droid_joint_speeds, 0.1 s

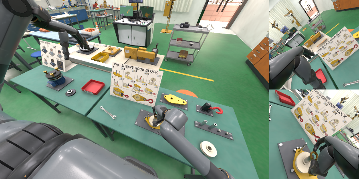R joints 17 32 -56 127 9 -76 40, 432 6 878, 0 1 -100, 86 51 1, 15, tips 17 24 108, 26 67 109, 6 44 68, -13 41 61. L joints -16 79 59 124 91 -97 22, 405 452 1246, 0 0 -100, -100 0 0, 96, tips 17 13 122, 29 -106 123, 6 -107 125, -18 -107 121. Torso joints 682. Base. Camera 123 32 1436, 63 27 -73, 40 -92 0

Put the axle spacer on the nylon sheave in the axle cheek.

[-0.03, -0.01, -0.03, -0.09, -0.04, 0.10, 0.00, 0.87, 0.000, 0.000, 0.000, 0.000, 0.000, 0.000, 0.000, 0.000, 0.000, 0.000, 0.000, 0.000, 0.00, -0.01, 0.00, 0.00, 0.00, 0.00, -0.01, 0.00, 0.000, 0.000, 0.000, 0.000, 0.000, 0.000, 0.000, 0.000, 0.000, 0.000, 0.000, 0.000, 0.000, 0.000, 0.000, 0.00]
